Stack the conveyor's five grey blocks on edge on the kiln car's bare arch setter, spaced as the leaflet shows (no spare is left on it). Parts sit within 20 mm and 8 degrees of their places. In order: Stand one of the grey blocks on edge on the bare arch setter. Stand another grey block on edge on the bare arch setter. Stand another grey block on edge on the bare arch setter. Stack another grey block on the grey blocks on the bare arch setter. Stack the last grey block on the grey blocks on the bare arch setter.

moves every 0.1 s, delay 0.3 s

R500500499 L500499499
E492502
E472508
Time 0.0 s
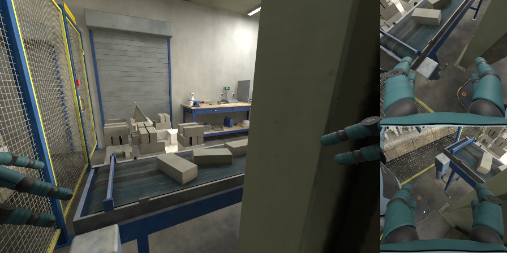C514 R549524288432564536535485592112t519434631i519566631m481566631r481434631e625545236 L438540307538568563582506443112t519566631i519434631m481434631r481566631e376561247 E495514

E442516
R500499498 L500500498 E410526
E381534
E359540
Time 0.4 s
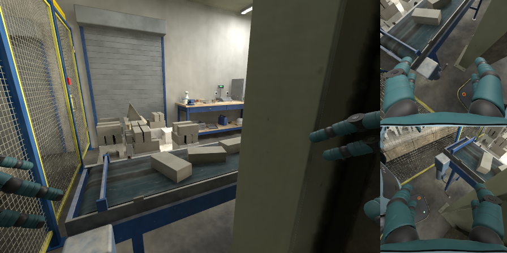C515 R545523291430564532530486594112t519434631i519566631m481566631r481434631e624545243 L434540303534568565585506448112t519566631i519434631m481434631r481566631e375561239 E492515

E346544
E343545
E349543
E366538
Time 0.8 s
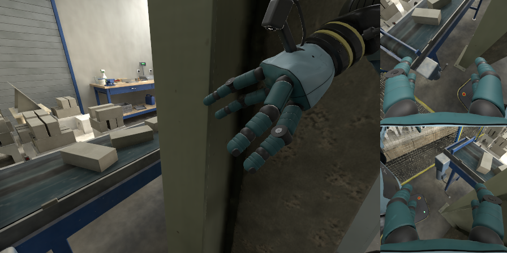C523 R508520305424564494480486597112t519434631i519566631m481566631r481434631e601541302 L405537261498568573600506496112t519566631i519434631m481434631r481566631e385558177 E463523

E390531
E422522
hold
hold
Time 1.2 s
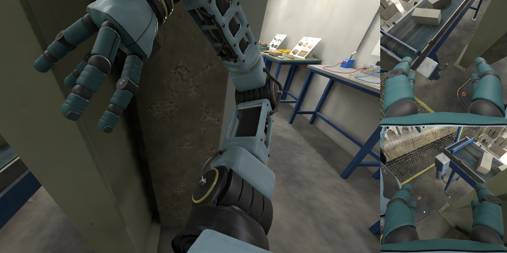C533 R465516297439564454431486571112t519434631i519566631m481566631r481434631e545538345 L402533205459568561586506551112t519566631i519434631m481434631r481566631e431554123 E430533

hold
hold
hold
hold
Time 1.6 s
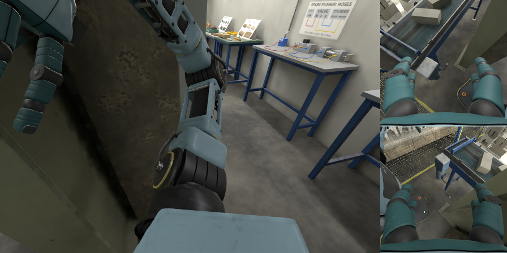C537 R448515286454564439415486550112t519434631i519566631m481566631r481434631e512536353 L412531180444568548569506572112t519566631i519434631m481434631r481566631e461552109 E414537

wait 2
B498497498
B494492496
B490488493
L503498503 B487483491
B483478488
B480474486
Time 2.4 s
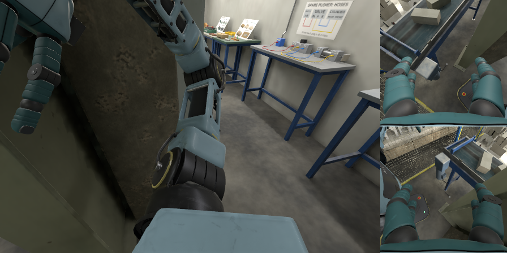C537 R448515286454565439414486550112t519434631i519566631m481566631r481434631e512536354 L412532180444568548569506572112t519566631i519434631m481434631r481566631e462552109 E414537

B477470483
B473466481
B470463479
B467459478
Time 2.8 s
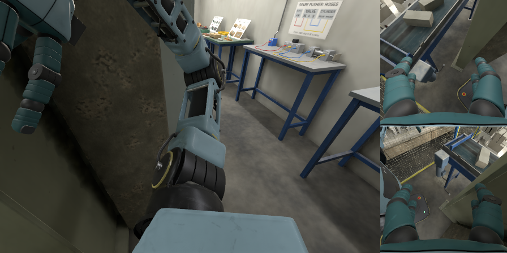C537 R448515286454564439414485550112t519434631i519566631m481566631r481434631e512536353 L412531180444568548569506572112t519566631i519434631m481434631r481566631e462552109 E414537

B465456476
B462453474
B460451472
B458448471
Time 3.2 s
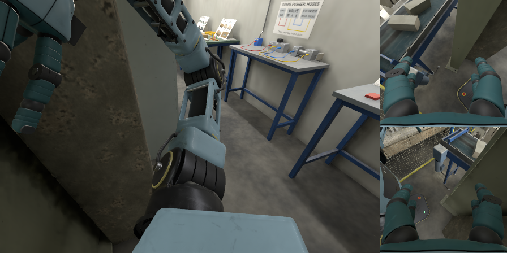C537 R448515286454564439414485550112t519434631i519566631m481566631r481434631e512536353 L412531180444568548569506572112t519566631i519434631m481434631r481566631e462552109 E414537

B457446470
B456445469
B454444468
B453443468
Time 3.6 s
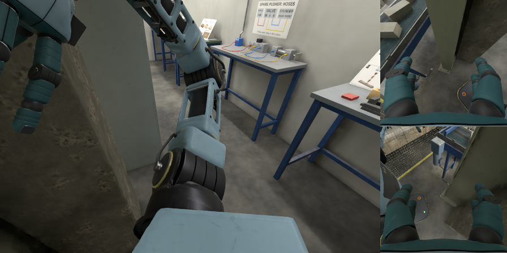C537 R448515286454564439414486550112t519434631i519566631m481566631r481434631e512536353 L412531180444568548569506572112t519566631i519434631m481434631r481566631e462552109 E414537

B453442468
B454442468
B454443467
B454444468
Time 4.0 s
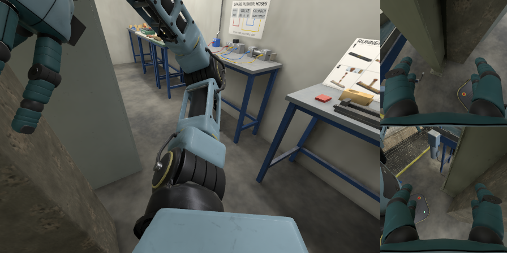C537 R448515286454564439414486550112t519434631i519566631m481566631r481434631e516536356 L412531180444568548569506572112t519566631i519434631m481434631r481566631e463552112 E414537

B454444469
B456445470
B458447470
B459450471
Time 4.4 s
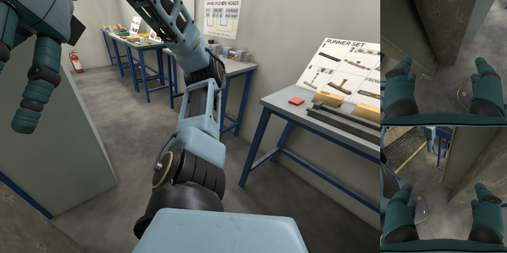C537 R448515286454564439414486550112t519434631i519566631m481566631r481434631e512536353 L412531180444568548569506572112t519566631i519434631m481434631r481566631e462552108 E414537

B461452473
B464455475
B467458477
B469461478
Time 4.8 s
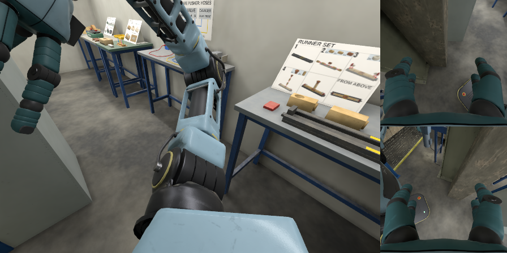C537 R448515286454564439414486550112t519434631i519566631m481566631r481434631e515536355 L412531180444568548569506572112t519566631i519434631m481434631r481566631e462552111 E414537

B472464480
B475468483
B478473485
B482477487
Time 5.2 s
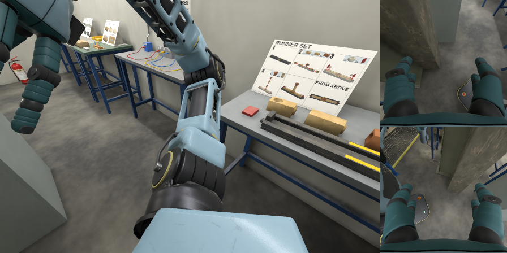C537 R448515286454564439414486550112t519434631i519566631m481566631r481434631e511536353 L412531180444568548569506572112t519566631i519434631m481434631r481566631e461552108 E414537

B485481489
B489486492
B493491495
B496495498
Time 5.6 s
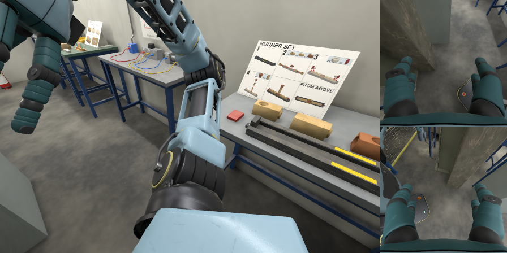C537 R448515286454564439414485550112t519434631i519566631m481566631r481434631e511536352 L412531180444568548569507572112t519566631i519434631m481434631r481566631e461552108 E414537

hold
hold
hold
hold
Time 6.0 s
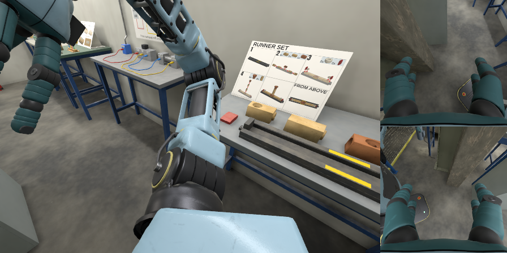C537 R448515286454564439414485550112t519434631i519566631m481566631r481434631e511536353 L412531180444568547569507572112t519566631i519434631m481434631r481566631e461552108 E414537

hold
hold
R501497500 L501497500
R501492500e500493500 L501492500e500493500
R501487500e500487500 L501487500e501487500
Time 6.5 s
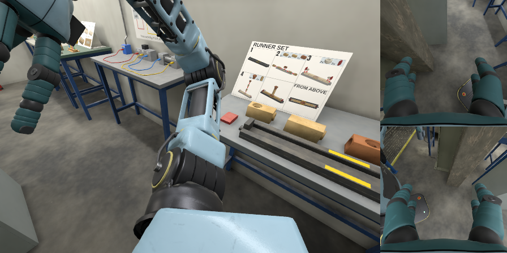C537 R448515286454564439414486550112t519434631i519566631m481566631r481434631e512536353 L412531180444568548569506572112t519566631i519434631m481434631r481566631e461552109 E414537

R502481500e499482501 L502481500e502481499
R502477499e500478500 L502477500e501477500
R501472499e502472498 L501472499e496476502
R501472500e502472498 L501472499e495476503
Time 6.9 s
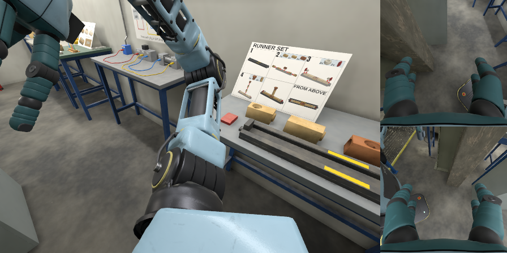C537 R448514286454564439414486550112t519434631i519566631m481566631r481434631e512536353 L412531180444568548569506572112t519566631i519434631m481434631r481566631e461552109 E414537

R501472500e502473499 L501472500e496476502
R502474500e501475500 L501474500e499475501
R502475500e500475500 L501475500e500475500
R502475500e500475500 L502475500e501475500
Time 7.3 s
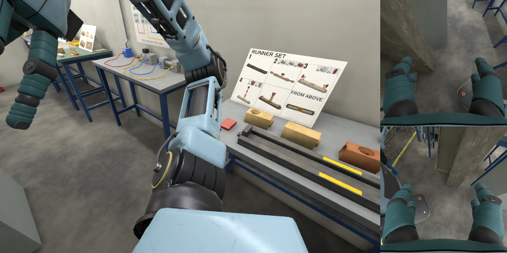C537 R448513286454564439414485550112t519434631i519566631m481566631r481434631e512534352 L412530180444568548569506572112t519566631i519434631m481434631r481566631e460552109 E414537

R501474499e500475500 L502474500e500475500
R501475499e500476500 L502475500e500475500
R501476499e500477500 L501476500e500476500
R501477500e500478500 L501477500e500477500
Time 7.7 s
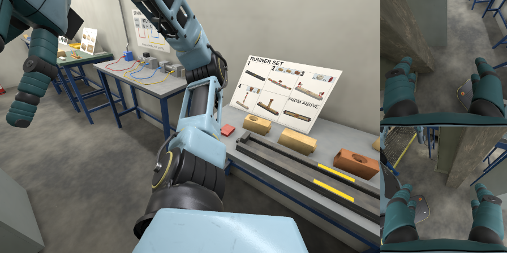C537 R448513286454564439414485550112t519434631i519566631m481566631r481434631e513534352 L412530180444568548569506572112t519566631i519434631m481434631r481566631e460552110 E414537

R502479500e500479501 L501478500e501479499
R502477500e500478501 L501477500e501477499
R502475500e500475500 L501475499e500475500
R501475500e499475500 L502475499e501475500
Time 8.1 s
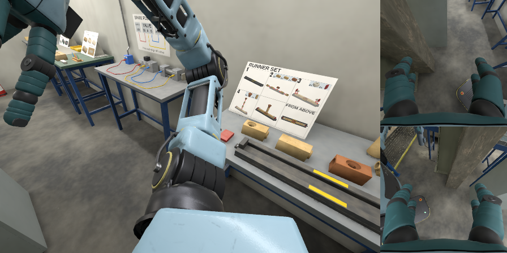C537 R448512286454564439414485550112t519434631i519566631m481566631r481434631e513534352 L412529180444568548569506572112t519566631i519434631m481434631r481566631e460551110 E414537

R501475500e500475500 L502474500e500475500
R501474499e500475500 L502474500e500475500
R502475500e500476500 L501476500e500476500
R502476500e500477500 L501476500e501477500
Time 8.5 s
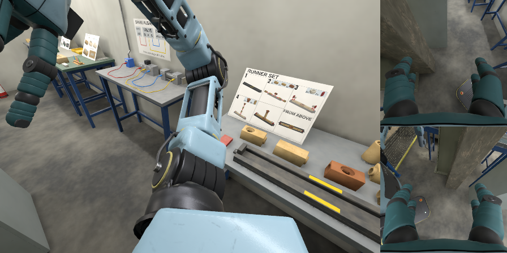C537 R448513286454564439414485550112t519434631i519566631m481566631r481434631e513534352 L412530180444568548569506572112t519566631i519434631m481434631r481566631e460552110 E414537

R502477500e500478500 L501477500e500477500
R501477499e500477500 L502477500e500478500
R501477499e500477500 L502477499e500477500
R501477499e500478501 L502477499e501477500
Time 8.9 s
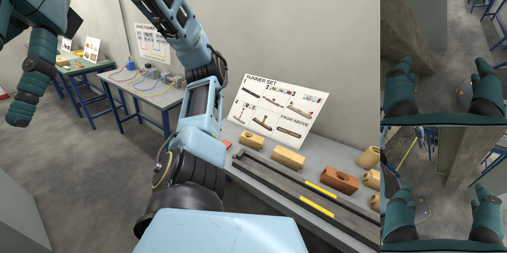C537 R448513286454564439414486550112t519434631i519566631m481566631r481434631e513534352 L412530180444568548569506572112t519566631i519434631m481434631r481566631e460552110 E414537

R502477500e500477501 L501476500e500476500
R502477500e499478501 L501476500e502475499
R502479500e498480502 L501479500e503477498
R502483500e497484503 L502483500e506480497
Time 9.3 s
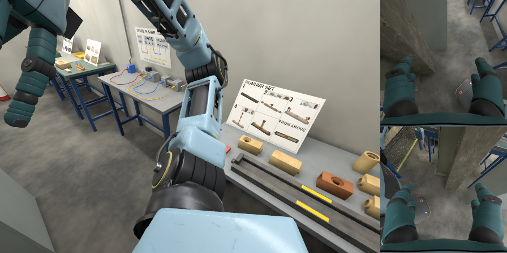C537 R448513286454564439414486550112t519434631i519566631m481566631r481434631e513534352 L412530180444568548569506572112t519566631i519434631m481434631r481566631e460552110 E414537

R502488500e498489502 L502488500e504486498
hold
R501497500
hold
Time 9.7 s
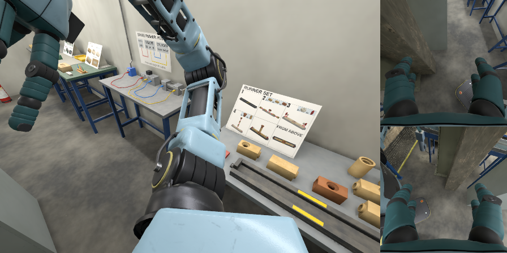C537 R448514286454564439414486550112t519434631i519566631m481566631r481434631e512536353 L412531180444568548569506572112t519566631i519434631m481434631r481566631e461552109 E414537

hold
hold
hold
L502499501501500500500
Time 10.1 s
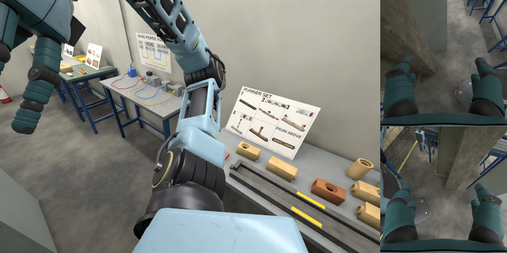C537 R448515286454564439414486550112t519434631i519566631m481566631r481434631e512536353 L412531180444568548569506572112t519566631i519434631m481434631r481566631e461552109 E414537

L502501507504502498500
L504503519509504494500
L506506534516508489500
L511507549524511483500
L516505560533513475500
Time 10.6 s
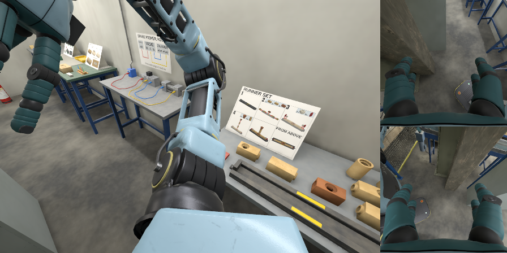C537 R448515286454564439414485550112t519434631i519566631m481566631r481434631e512536353 L412532182446567550570503571112t519566631i519434631m481434631r481566631e461553109 E414537

L523498565541514466500
L528488565548514455500
L527475557553513443500
L519463543557513430500e488552520
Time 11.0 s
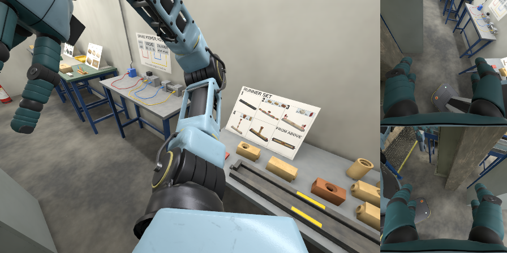C537 R448515286454564439414485550112t519434631i519566631m481566631r481434631e512536353 L415534197464561571575473560112t519566631i519434631m481434631r481566631e457557111 E414537

L499454524560512418500e494561523
L471456501561512406500e503567526
L439473480562513397500e514571529
L411506463562514390500e525572532
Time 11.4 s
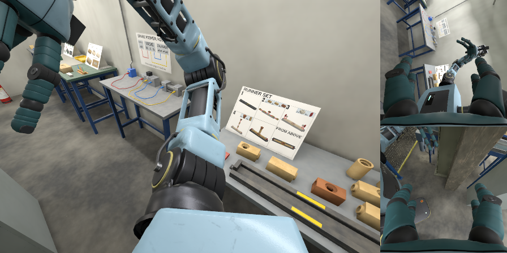C537 R448515286454564439414485550112t519434631i519566631m481566631r481434631e512536353 L426523220508505600527404503112t519566631i519434631m481434631r481566631e451570117 E414537

L394551454562514385500
L393602454563513383500
L412650462563510383500
L447682474561506386500e565549537
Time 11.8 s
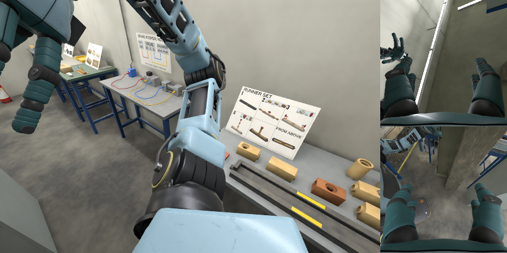C537 R448515286454564439414486550112t519434631i519566631m481566631r481434631e512536353 L402515213478437575420467449112t519566631i519434631m481434631r481566631e454593126 E414537

L484678483559502395500e560535531
L510642482557496408500e544521524
L524601479552489422500e527512518
L531572479546485432500e515507514
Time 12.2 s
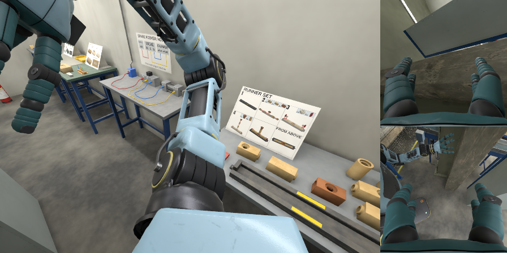C537 R448515286454564439414486550112t519434631i519566631m481566631r481434631e512536353 L372568200412480543472596489112t519566631i519434631m481434631r481566631e474614137 E414537

L536556483539483441500e510505511
L539544487532483448500e508504509
L539534490525484455500e506503507
L536525493519486463500e504502506
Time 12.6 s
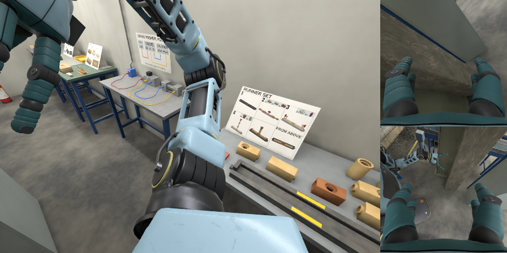C537 R448515286454564439414486550112t519434631i519566631m481566631r481434631e512536353 L379606193417540540556566550112t519566631i519434631m481434631r481566631e486620144 E414537

L529518495514489472500e503502504
L521512496509493480500
L512506497505496488500
hold
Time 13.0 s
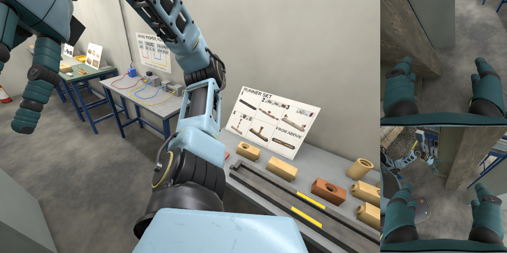C537 R448515286454564439414486550112t519434631i519566631m481566631r481434631e512536353 L393618190438566543565514574112t519566631i519434631m481434631r481566631e490621147 E414537

L502500499
hold
hold
hold
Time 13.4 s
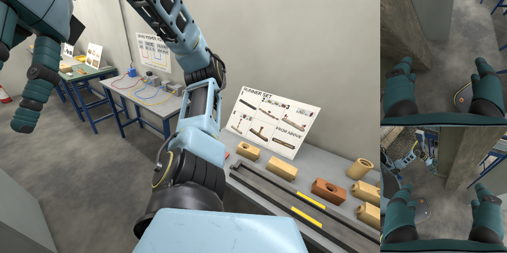C537 R448514286454564439414486550112t519434631i519566631m481566631r481434631e512536353 L397621189445571544563500578112t519566631i519434631m481434631r481566631e490621148 E414537

hold
L502499499
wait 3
L501500499
R501500498499500499500
R501500496494500497500
R499500493488501492500
R498499490480501487500
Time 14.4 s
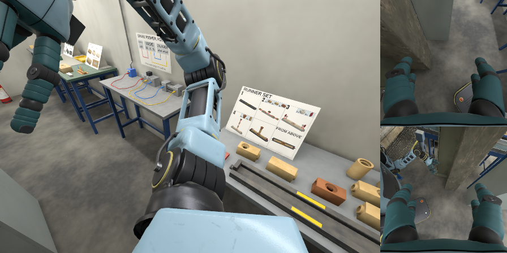C537 R448514286454564439414486550112t519434631i519566631m481566631r481434631e512536353 L397621189445571544563500578112t519566631i519434631m481434631r481566631e490621148 E414537

R497498487472501480500
R496496485465501473500
R495492486458500465500
R493488488453498456500
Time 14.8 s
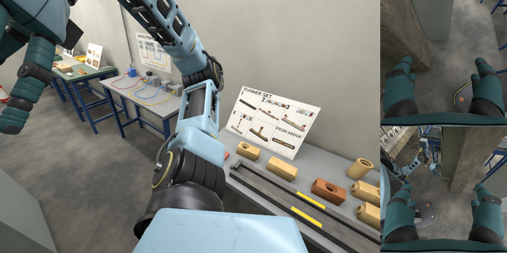C537 R447514284459560431414499551112t519434631i519566631m481566631r481434631e510538354 L397621189445571544563500578112t519566631i519434631m481434631r481566631e490621148 E414537

R491484492449495447500
R487481498446490437500
R482479506444484428500e472562492
R474480516443476421500e474568485
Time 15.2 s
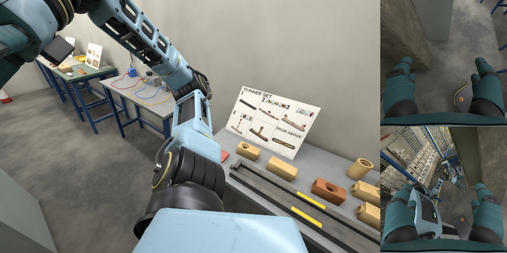C537 R446512279477532408426556538112t519434631i519566631m481566631r481434631e502550356 L397621189445571544563500578112t519566631i519434631m481434631r481566631e490621148 E414537

R464486525442466415500e476573476
R453497533441455412500e480575467
R442512536439443411500e485576457
R434530534437432413500e491574448
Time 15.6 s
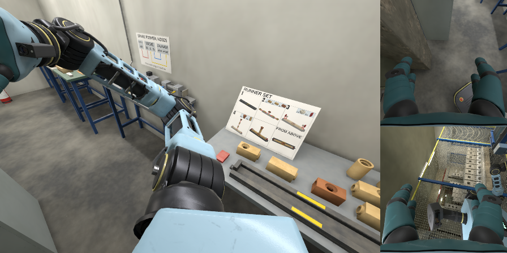C537 R440503280497473404499596473112t519434631i519566631m481566631r481434631e492571354 L398621189445571544563500578112t519566631i519434631m481434631r481566631e491621148 E414537

R429548525434423418500e497570439
R429565510430416425500e503564430
R434577490425413431500e508556423
R440587467422413434500e514546420
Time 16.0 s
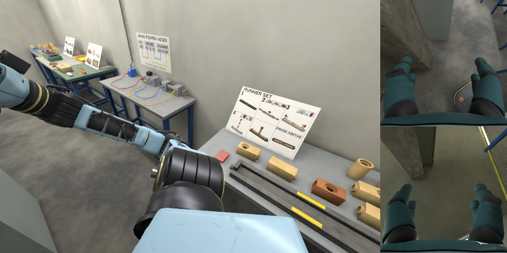C537 R420504294484418444594506466112t519434631i519566631m481566631r481434631e486597341 L398621189445571544563500578112t519566631i519434631m481434631r481566631e491621147 E414537

R449593446429422434500e519534427
R462595438448439436500e521521445
R477593445475459440500e520511469
R491592462498474446500e517505489
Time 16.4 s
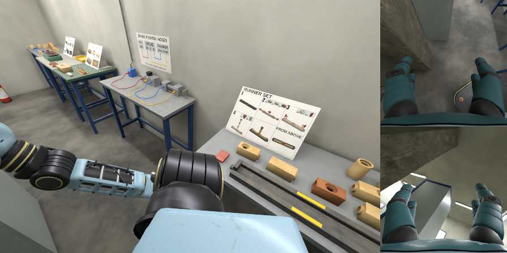C537 R397526296447417482553451570112t519434631i519566631m481566631r481434631e488618316 L398621189445571544563500578112t519566631i519434631m481434631r481566631e491621148 E414537

R503591480513484452500e515501503
R512589495520489456500e512499510
R519583506522492459500e510497514 L501499500
R525574513522494462500e507496514
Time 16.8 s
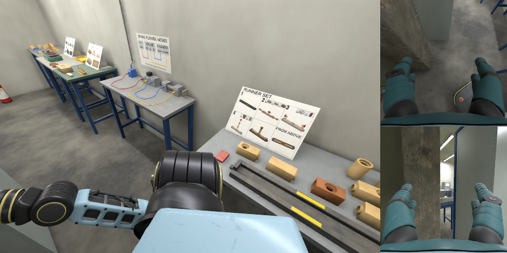C537 R382565275411469467465501594112t519434631i519566631m481566631r481434631e495623302 L398621189445571544563500578112t519566631i519434631m481434631r481566631e491621148 E414537

R530565517520495466500e506496513
R532555519518496469500e505497512
R531546520515497473500e503497511
R528536518513498477500e502497509
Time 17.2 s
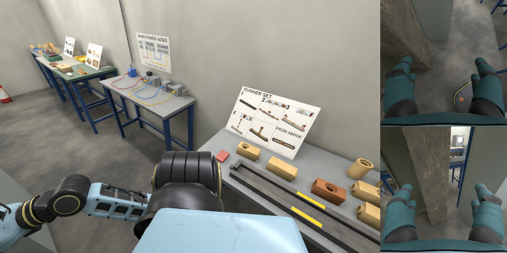C537 R388597274414525456454500589112t519434631i519566631m481566631r481434631e500623305 L398621189445571544563500578112t519566631i519434631m481434631r481566631e491621148 E414537

R524527516510499482500e501498508
R519519512508500486500e500498506
R513511508505500491500e499499504
hold
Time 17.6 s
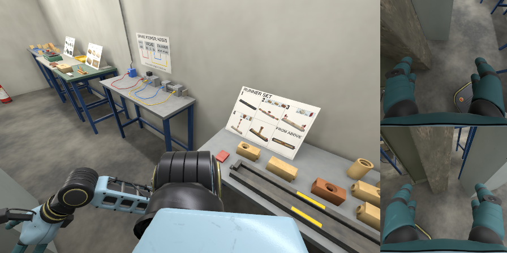C537 R399615281430560460450500587112t519434631i519566631m481566631r481434631e503622309 L398621189445571544563500578112t519566631i519434631m481434631r481566631e491621148 E414537

R503501502
hold
hold
hold
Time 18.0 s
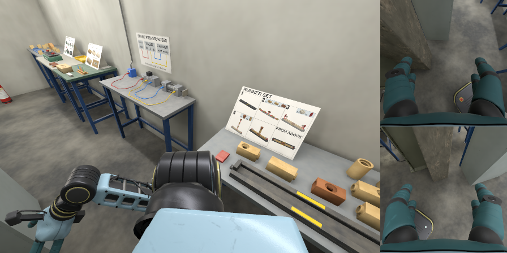C537 R405621284439571465450500587112t519434631i519566631m481566631r481434631e503621310 L398621189445571544563500578112t519566631i519434631m481434631r481566631e491621148 E414537

hold
hold
hold
R502499500
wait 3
E504500
E520499
E546497
E578495
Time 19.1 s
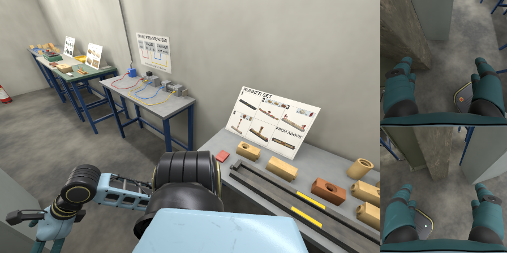C537 R405621284439571465450500587112t519434631i519566631m481566631r481434631e504621310 L398621189445571544563500578112t519566631i519434631m481434631r481566631e491621148 E414537

E608493
E633491
E650490
E659489
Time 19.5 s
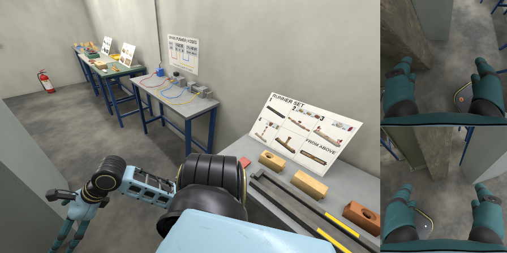C536 R419621303433571479470500595112t519434631i519566631m481566631r481434631e521621308 L391621212456571555578500563112t519566631i519434631m481434631r481566631e474621152 E426536

E658489
E649490
E630491
E604493
